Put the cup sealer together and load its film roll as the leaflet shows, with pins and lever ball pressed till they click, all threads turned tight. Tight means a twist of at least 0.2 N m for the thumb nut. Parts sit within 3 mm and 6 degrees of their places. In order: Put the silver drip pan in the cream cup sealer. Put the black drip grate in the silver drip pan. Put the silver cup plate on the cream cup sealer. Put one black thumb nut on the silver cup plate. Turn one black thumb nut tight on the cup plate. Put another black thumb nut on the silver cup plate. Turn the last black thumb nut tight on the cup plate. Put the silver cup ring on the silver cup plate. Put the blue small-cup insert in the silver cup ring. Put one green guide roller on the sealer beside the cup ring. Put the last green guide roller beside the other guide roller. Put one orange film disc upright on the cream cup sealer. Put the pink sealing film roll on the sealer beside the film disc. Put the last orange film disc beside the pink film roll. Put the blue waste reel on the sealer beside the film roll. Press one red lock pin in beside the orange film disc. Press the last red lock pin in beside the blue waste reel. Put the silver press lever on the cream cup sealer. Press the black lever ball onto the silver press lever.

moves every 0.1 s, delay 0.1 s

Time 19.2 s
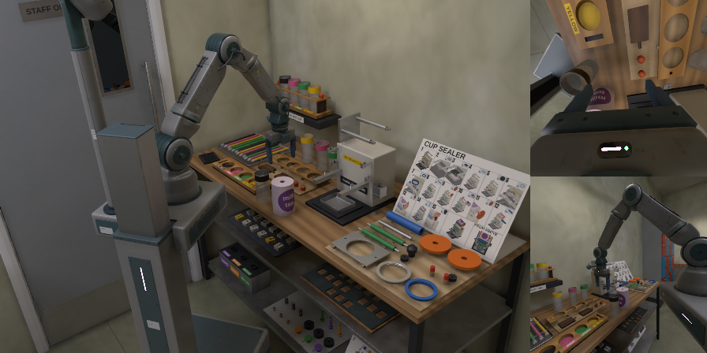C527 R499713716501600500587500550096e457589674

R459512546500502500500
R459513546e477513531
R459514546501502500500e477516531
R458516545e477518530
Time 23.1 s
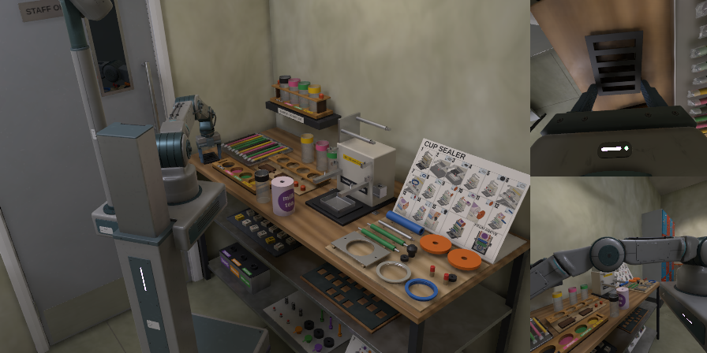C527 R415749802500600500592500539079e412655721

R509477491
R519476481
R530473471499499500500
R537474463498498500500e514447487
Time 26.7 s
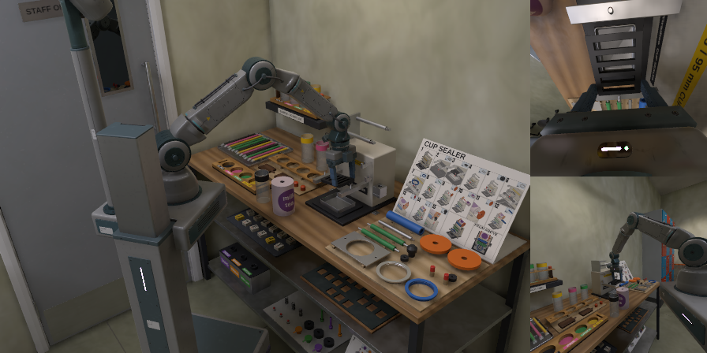C527 R558720670508599489581500559079e487608656

R500533501
R499523500
R499511500
hold
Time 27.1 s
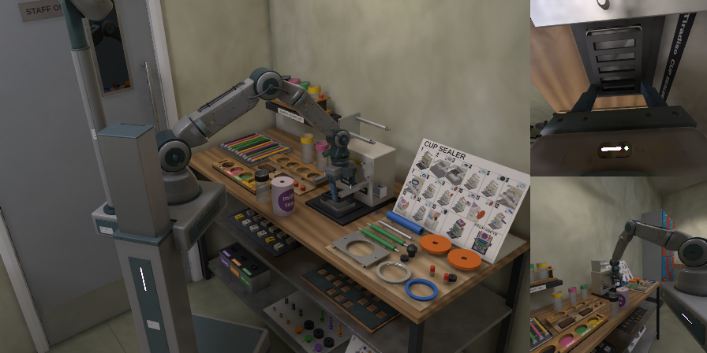C527 R558734670508599489581500559079e492616658

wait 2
R500500500
hold
R500502500e500502503
R500504500500500501500e500503503
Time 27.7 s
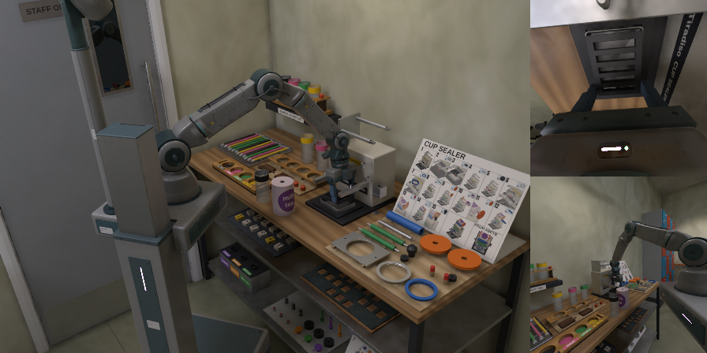C527 R558736670509599489581499559079e492617658

R499505500
R499505499
R500505500
R500505500
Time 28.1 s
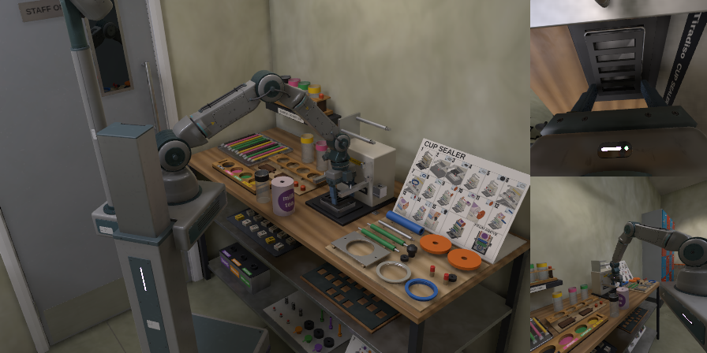C527 R558738670508599489581500559079e492619659

R500505500
R500505500
R500505500
R500505500
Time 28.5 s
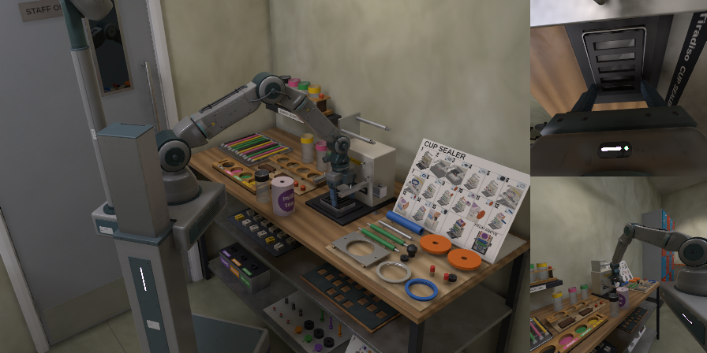C527 R558740670508599489581500559079e493620659

R499504500
R499503500
R500502500
hold
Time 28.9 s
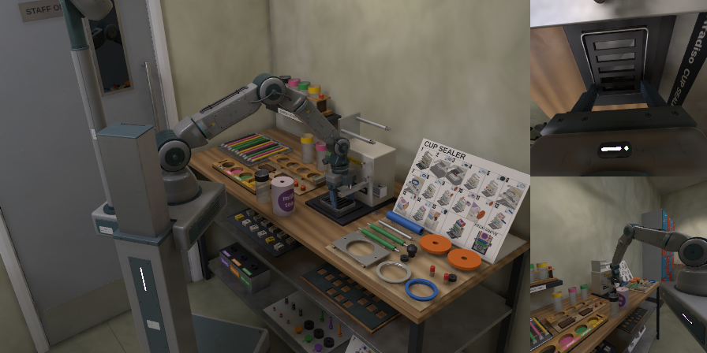C527 R558741670508599489581500559079e494621659

hold
R500501500500500500511
hold
hold
hold
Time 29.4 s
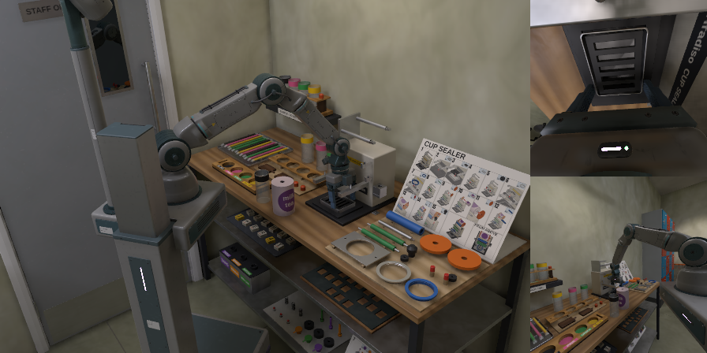C527 R558741670508599490581499559090e494621659

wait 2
R499493500
R498484500500502500500
R494469501502508500500
R489458501503514500500
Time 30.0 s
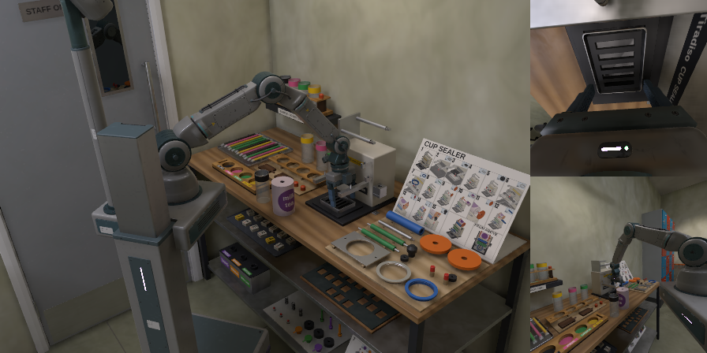C527 R558739670508599490581499558090e493619659

R485449497505521499500
R484448492506526499500
R488459481507530499500
R493476470507532499465
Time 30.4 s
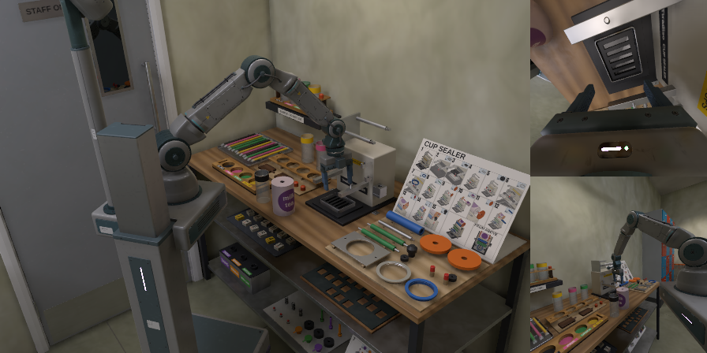C527 R552719669507600495594495533090e484603656

R498496459508533499500
R501510452508534499500
R503523448508534499500
R504530448508534499500
